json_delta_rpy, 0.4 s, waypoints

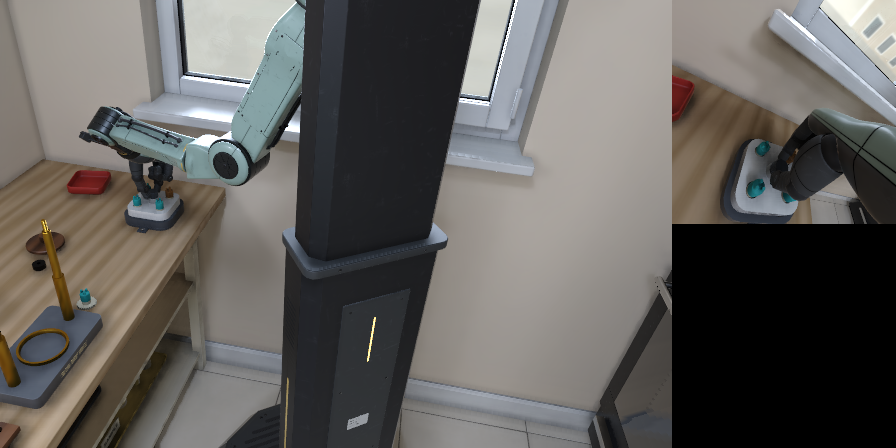R 563 252 82, 0 0 -100, 61 -79 0, 9, tips 20 36 149, 22 73 150, 8 53 76, -14 51 68. Base. Camera -738 393 841, 73 -39 -56, -43 -90 8

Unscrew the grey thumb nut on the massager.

{"arm": {"position": {"x": -1.4, "y": -1.3, "z": 0.2}, "rotation": {"roll": -0.1, "pitch": -0.1, "yaw": 34.7}, "grip": 0.00, "thumb": {"thumb_x": 2.5, "thumb_y": 27.7, "thumb_z": -9.9}, "index": {"index_x": 4.3, "index_y": -27.0, "index_z": -11.1}, "middle": {"middle_x": 0.0, "middle_y": -0.3, "middle_z": 0.4}, "ring": {"ring_x": 0.1, "ring_y": 0.6, "ring_z": -0.6}}, "base": {"forward": -0.1, "left": 0.0, "turn_left": 0.0}}
